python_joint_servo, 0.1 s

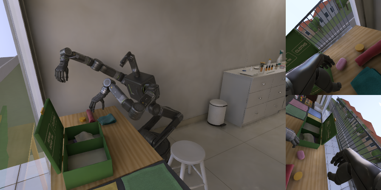R joints 143 13 -108 28 -46 83 151, 694 -133 1073, 0 0 -100, 68 74 0, 28, tips 15 26 124, 21 68 126, 4 68 125, -13 69 122, -28 71 109. L joints 97 31 -56 115 58 -102 56, 545 85 863, 0 0 -100, -98 22 0, 60, tips 15 -9 124, 21 -84 126, 4 -84 126, -13 -85 122, -28 -87 110. Torso joints 97. Base. Camera 978 1249 1419, -56 -75 -35, -80 60 -1
right.servo_j([2.498, 0.220, -1.887, 0.490, -0.806, 1.452, 2.643])
right.gripper.move(0.028)
right.move_thumb(0.015, 0.026, 0.124)
right.move_index(0.021, 0.068, 0.126)
right.move_middle(0.004, 0.068, 0.125)
right.move_ring(-0.013, 0.069, 0.122)
right.move_little(-0.028, 0.071, 0.109)
left.servo_j([1.695, 0.544, -0.971, 2.001, 1.015, -1.779, 0.972])
left.gripper.move(0.060)
left.move_thumb(0.015, -0.009, 0.124)
left.move_index(0.021, -0.084, 0.126)
left.move_middle(0.004, -0.084, 0.126)
left.move_ring(-0.013, -0.085, 0.122)
left.move_little(-0.028, -0.087, 0.110)
torso.move(0.097)
base.move(0.000, 0.000, 0.000)

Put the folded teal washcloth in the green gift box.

right.servo_j([2.501, 0.219, -1.887, 0.488, -0.806, 1.454, 2.643])
right.move_thumb(0.015, 0.025, 0.124)
left.servo_j([1.743, 0.539, -1.089, 2.121, 1.034, -1.775, 1.158])
left.move_index(0.021, -0.085, 0.126)
left.move_middle(0.004, -0.083, 0.126)
